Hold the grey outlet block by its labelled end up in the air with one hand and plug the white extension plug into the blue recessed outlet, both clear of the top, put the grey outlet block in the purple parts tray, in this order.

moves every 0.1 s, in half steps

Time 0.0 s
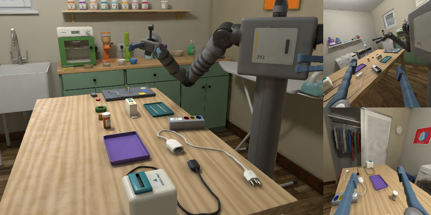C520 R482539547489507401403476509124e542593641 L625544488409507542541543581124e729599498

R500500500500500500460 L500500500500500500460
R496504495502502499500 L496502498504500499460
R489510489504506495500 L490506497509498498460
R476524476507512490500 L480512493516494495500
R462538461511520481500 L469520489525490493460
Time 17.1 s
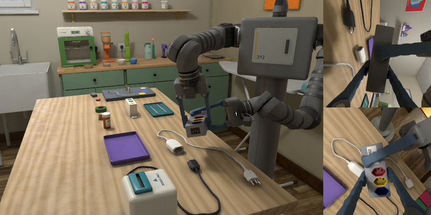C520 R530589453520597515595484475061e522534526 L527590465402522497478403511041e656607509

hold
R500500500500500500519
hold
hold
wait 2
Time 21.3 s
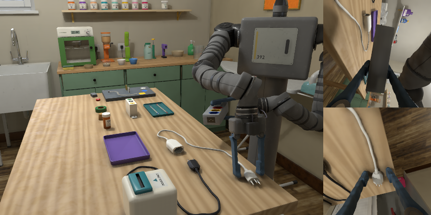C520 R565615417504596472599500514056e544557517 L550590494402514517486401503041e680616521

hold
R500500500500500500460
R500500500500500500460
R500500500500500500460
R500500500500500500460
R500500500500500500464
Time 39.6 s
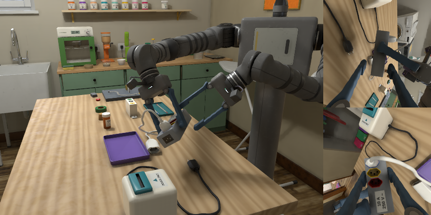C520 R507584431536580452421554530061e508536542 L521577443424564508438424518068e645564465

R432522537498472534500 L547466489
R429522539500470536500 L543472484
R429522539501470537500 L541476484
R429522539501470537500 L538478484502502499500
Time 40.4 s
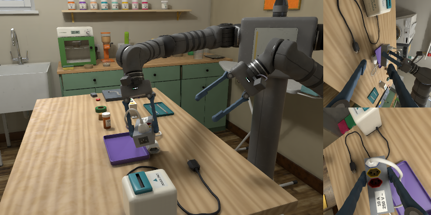C520 R484593444516590460401516498061e504533548 L534569438424565509437424518068e655562459

R433528544500474530500 L512492496
R437532546500478526500 L509494495
R441536548499484521500
R450536546499486516500
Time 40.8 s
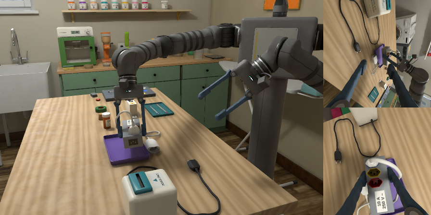C520 R474598451507592461401501484061e501534554 L536568437424565509437424518068e656562458

R461530541500490513500
R472520529
R485512517501496504500
hold
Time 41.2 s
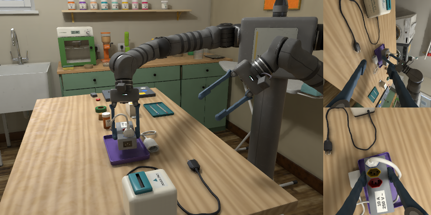C520 R468602457504592461402495479061e499536558 L536568437424565509437424518068e656562458

hold
hold
hold
R500504497497500500500
R500510497496502501500
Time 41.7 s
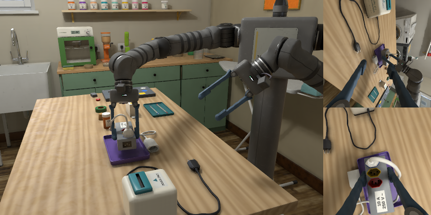C520 R468603457504592461402495479061e499536558 L536568437424565509437424518068e656562458

R501520494494502499500
R501524494493502500500
R504528495496502498500
R503528498500502500500
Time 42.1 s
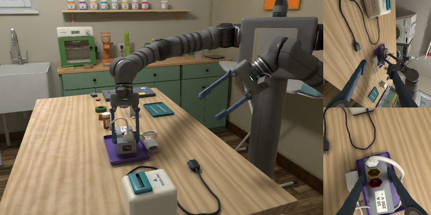C520 R468606456503591458402494480061e499539559 L536568437424565509437424518068e656562458

R502524499503500500500
R500524500506500501500
R498520501506500501500
R500516500504500502500
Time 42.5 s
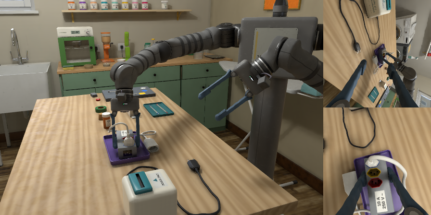C520 R468611456503592460402495480061e500540557 L536568437424565509437424518068e656562458

hold
hold
hold
R501506502503500500517
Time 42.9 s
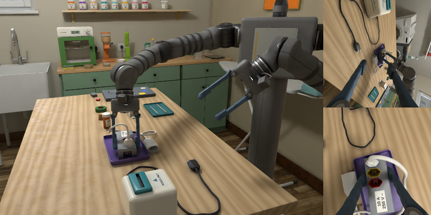C520 R468611456503592460402494481061e501540557 L536568437424565509437424518068e656562458

hold
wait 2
R500500500500500500500
hold
R498494501
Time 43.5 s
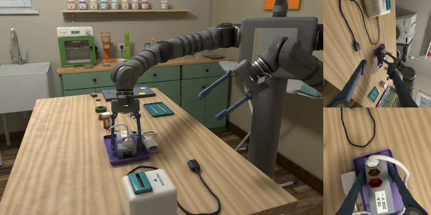C520 R468612456503592461402495481078e501541556 L536568437424565509437424518068e656562458

R498484507
R498468517
R499448531
R501432547
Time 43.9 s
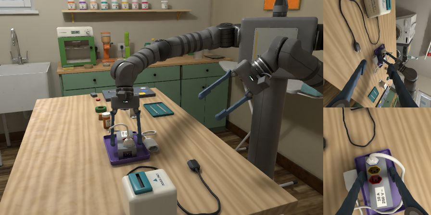C520 R468608458502592461402494481078e499538560 L536568437424565509437424518068e656562458

R506420564
R513418576
R518418585
R518430579
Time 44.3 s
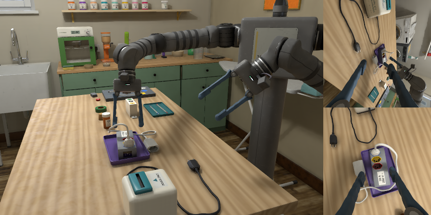C520 R469594469502592461402494481078e494532575 L536568437424564509438424518068e656562458

R516448563
R512466539
R507484520
hold
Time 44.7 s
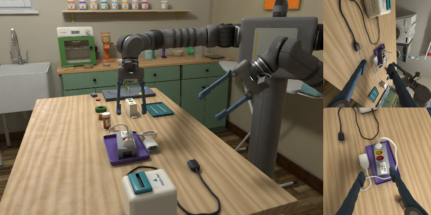C520 R472587478502592461402494481078e492529584 L536568437424564509437424518068e656562458

hold
hold
hold
hold
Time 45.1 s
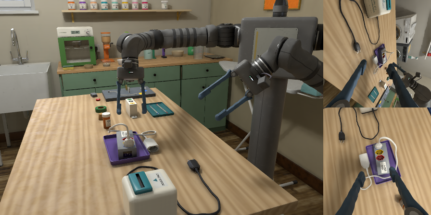C520 R472587478503592461402495481078e492529584 L536568437424565509437424518068e656562458

hold
hold
hold
hold
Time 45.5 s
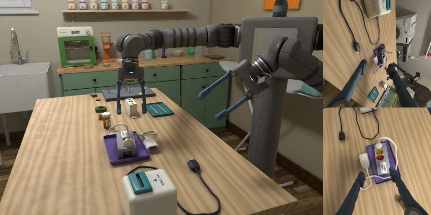C520 R472587478503592461402495481078e492529584 L536568437424565509437424518068e656562458

done
